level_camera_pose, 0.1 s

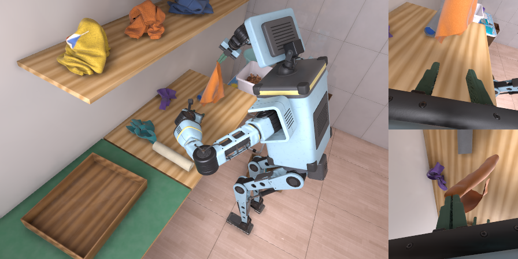R 225 751 1344, -38 89 24, 84 44 -32, 2. L 124 984 1145, 41 45 79, 89 0 -46, 49. Base. Camera 1149, 7 69 72, 99 -10 0
R556688586462589524584544468002 L531746536541545579589500454049 B500500500

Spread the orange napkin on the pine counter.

R557688586463590523577544454000 L532745538539544581590500456047
